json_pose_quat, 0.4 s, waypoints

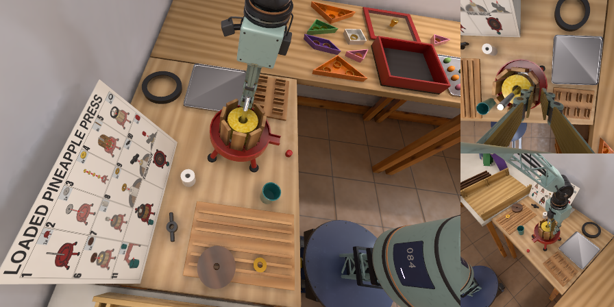R 708 -364 184, 0 0 -100, -10 -99 0, 20. Base. Camera 746 74 680, -2 -45 -89, -99 -12 8
{"arm": {"position": [0.708, -0.364, 0.184], "rotation": [0.001, -0.999, 0.052, 0.000], "gripper": 0.020}, "base": [0.000, 0.000, 0.000]}

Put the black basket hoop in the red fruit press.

{"arm": {"position": [0.753, -0.385, 0.221], "rotation": [-0.002, -0.999, 0.052, -0.011], "gripper": 0.070}}
